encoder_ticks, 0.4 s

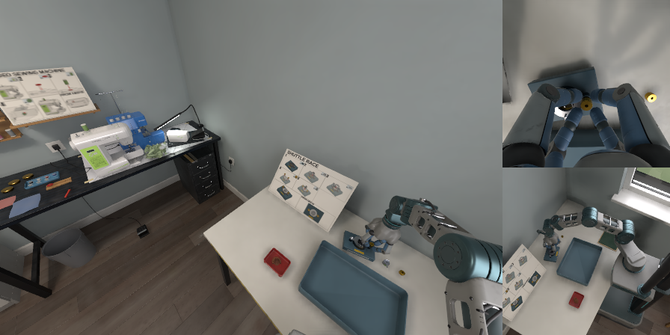R joints 38 -58 57 66 0 57 154, 661 69 816, 0 0 -100, -69 -72 0, 25, tips 0 -22 157, 22 0 157, 0 22 158, -22 0 157. Torso joints 581. Base. Camera 4 221 1565, 58 53 -62, 67 -74 0
2478,1393,2700,2795,2044,2698,3799,25,0,-22,157,22,0,157,0,22,158,-22,0,157,581,0,0,2048

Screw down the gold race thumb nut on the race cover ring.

2488,1381,2701,2781,2045,2712,3371,26,0,-22,157,22,0,157,0,23,158,-22,0,157,581,0,0,2048
